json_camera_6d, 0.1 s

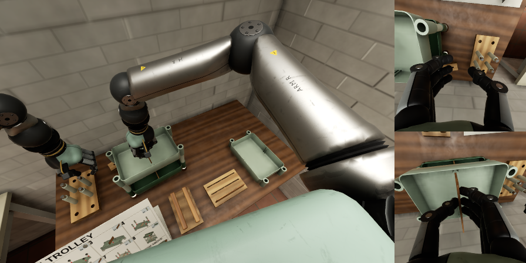R -211 72 610, -16 56 81, -85 35 -40, 0, tips 0 -10 144, 23 6 146, 0 7 146, -23 7 146. L -425 144 573, -1 61 79, -86 40 -32, 30, tips 0 24 145, 23 -22 146, 0 -23 146, -23 -23 146. Base. Camera 830, 0 -62 -79
{"right": {"position": [-0.211, 0.072, 0.610], "rotation": [0.507, 0.751, -0.424, -0.848, 0.346, -0.402], "gripper": 0.000, "thumb": [0.000, -0.010, 0.144], "index": [0.023, 0.006, 0.146], "middle": [0.000, 0.007, 0.146], "ring": [-0.023, 0.007, 0.146]}, "left": {"position": [-0.425, 0.144, 0.573], "rotation": [0.517, 0.680, -0.521, -0.856, 0.405, -0.321], "gripper": 0.030, "thumb": [0.000, 0.024, 0.145], "index": [0.023, -0.022, 0.146], "middle": [0.000, -0.023, 0.146], "ring": [-0.023, -0.023, 0.146]}, "base": [0.000, 0.000, 0.000]}

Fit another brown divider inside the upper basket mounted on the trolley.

{"right": {"position": [-0.211, 0.079, 0.616], "rotation": [0.494, 0.782, -0.380, -0.849, 0.340, -0.405], "gripper": 0.000, "thumb": [0.000, 0.001, 0.139], "index": [0.023, 0.001, 0.143], "middle": [0.000, 0.000, 0.144], "ring": [-0.023, 0.002, 0.144]}, "left": {"position": [-0.424, 0.144, 0.573], "rotation": [0.516, 0.681, -0.520, -0.856, 0.404, -0.322], "gripper": 0.030, "thumb": [0.000, 0.024, 0.145], "index": [0.023, -0.022, 0.146], "middle": [0.000, -0.023, 0.146], "ring": [-0.023, -0.023, 0.146]}, "base": [0.000, 0.000, 0.000]}
